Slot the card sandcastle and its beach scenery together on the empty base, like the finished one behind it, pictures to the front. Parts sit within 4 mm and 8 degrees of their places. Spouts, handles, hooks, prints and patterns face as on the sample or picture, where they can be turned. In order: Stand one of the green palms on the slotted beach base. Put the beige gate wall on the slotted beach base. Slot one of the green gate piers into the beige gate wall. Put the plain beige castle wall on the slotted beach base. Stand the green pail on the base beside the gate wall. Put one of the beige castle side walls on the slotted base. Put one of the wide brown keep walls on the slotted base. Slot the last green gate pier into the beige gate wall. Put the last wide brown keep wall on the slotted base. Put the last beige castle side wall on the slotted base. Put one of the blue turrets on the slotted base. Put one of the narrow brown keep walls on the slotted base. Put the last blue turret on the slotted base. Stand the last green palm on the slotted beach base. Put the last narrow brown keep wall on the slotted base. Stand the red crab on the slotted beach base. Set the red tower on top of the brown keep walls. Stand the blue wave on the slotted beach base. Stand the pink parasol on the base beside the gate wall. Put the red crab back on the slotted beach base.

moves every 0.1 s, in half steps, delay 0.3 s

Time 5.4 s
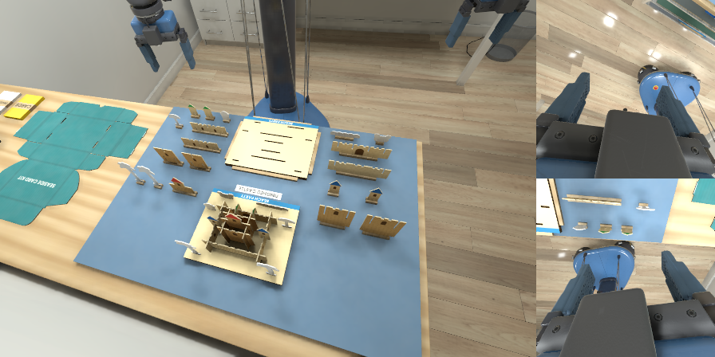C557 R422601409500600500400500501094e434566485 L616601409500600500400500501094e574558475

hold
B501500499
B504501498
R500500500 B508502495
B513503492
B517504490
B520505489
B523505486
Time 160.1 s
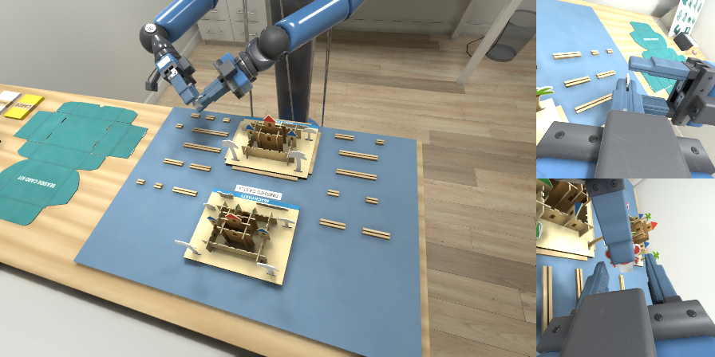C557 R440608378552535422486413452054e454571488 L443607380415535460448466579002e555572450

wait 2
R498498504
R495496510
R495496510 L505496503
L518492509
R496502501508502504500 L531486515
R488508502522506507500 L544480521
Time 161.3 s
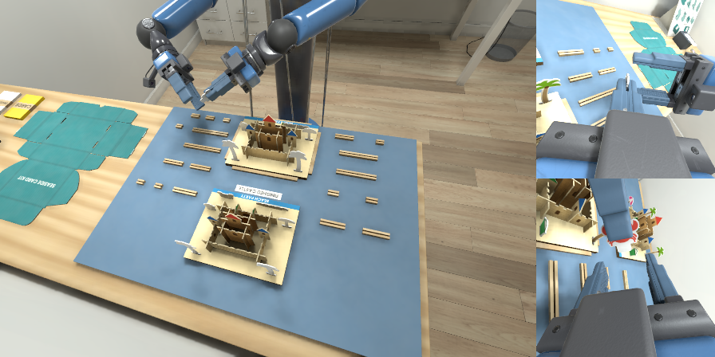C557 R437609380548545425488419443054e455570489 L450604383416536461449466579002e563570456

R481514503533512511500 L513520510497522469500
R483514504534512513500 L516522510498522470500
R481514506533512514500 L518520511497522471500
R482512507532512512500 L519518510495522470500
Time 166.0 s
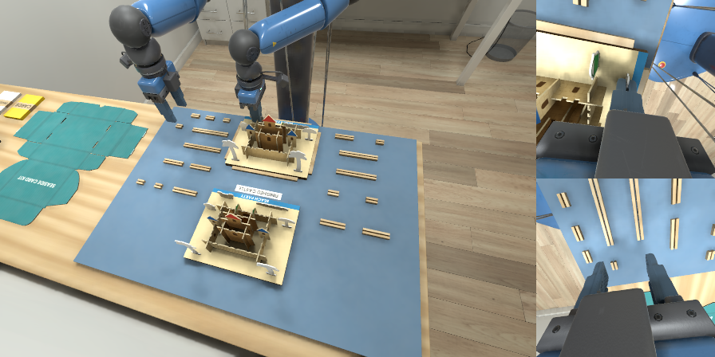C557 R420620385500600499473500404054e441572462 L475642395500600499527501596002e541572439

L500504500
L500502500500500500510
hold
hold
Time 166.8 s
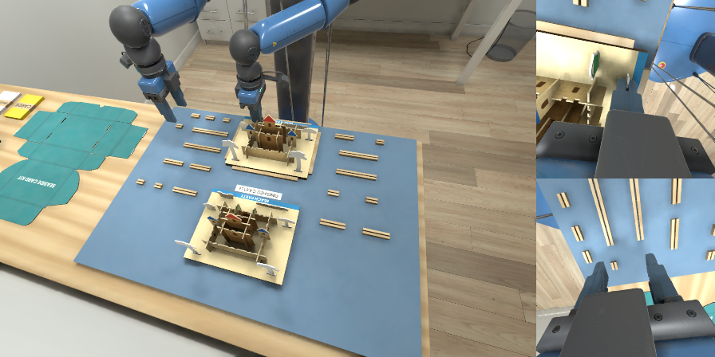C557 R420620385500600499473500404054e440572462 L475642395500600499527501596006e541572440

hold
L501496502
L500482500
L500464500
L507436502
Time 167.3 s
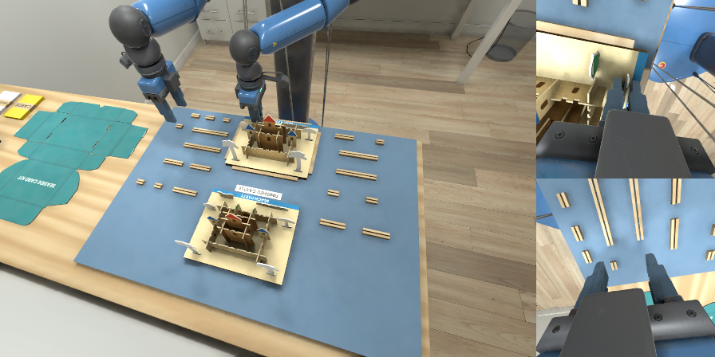C557 R420620385500600499473500404054e440572462 L475642395500600499527501596012e541572440

L518412503502500499540
L542410506502500499540
L563420509500500500540
L583436514500500500540
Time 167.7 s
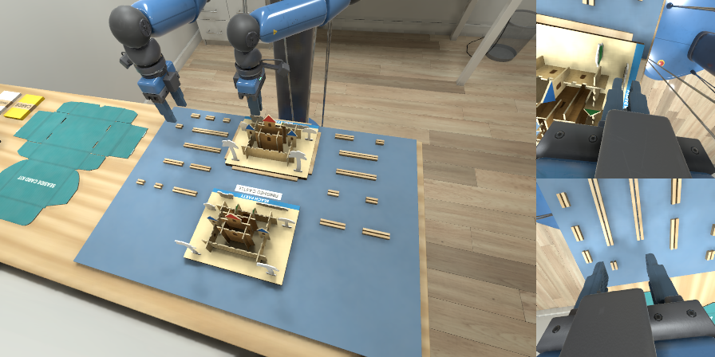C557 R420620385500600500473500404054e440572462 L477628395500600500527501596012e543573441

L595452513500500497540
L595472513
L587488513
L560500509500500500500
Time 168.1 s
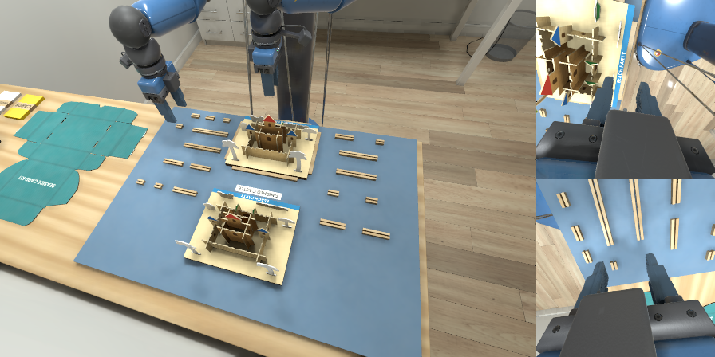C557 R420620385500600500473500404054e440572462 L491614398499600500527501596042e550573446

L532506504
L514504501
L504502502
hold
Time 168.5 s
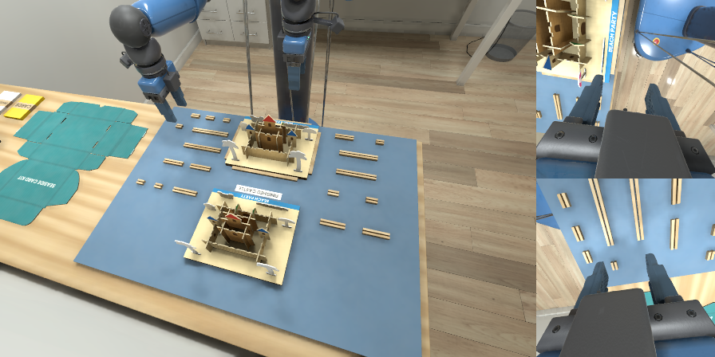C557 R421620385500600499473500404054e441572462 L507612400499600500527501596060e560571458

hold
hold
hold
hold
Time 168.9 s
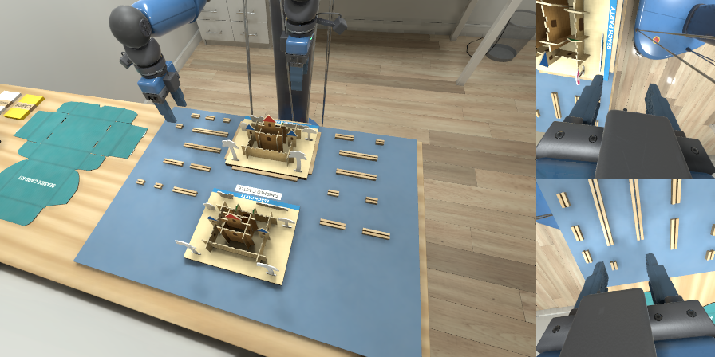C557 R420620385500600500473500404054e440572462 L508613400500600500527500596060e561570458

hold
hold
hold
hold
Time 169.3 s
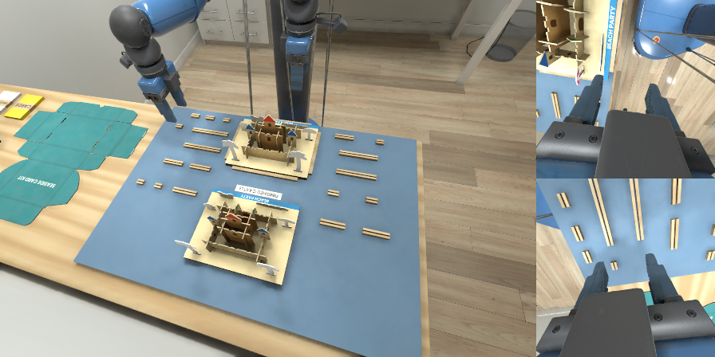C557 R420620385500600499473500404054e441572462 L508613400500600500527500596060e561570458

hold
hold
hold
hold
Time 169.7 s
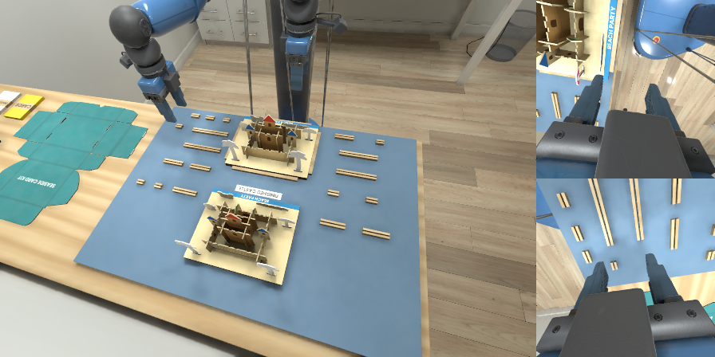C557 R420620385500600499473500404054e441572462 L508613400500600500527500596060e561570458

done
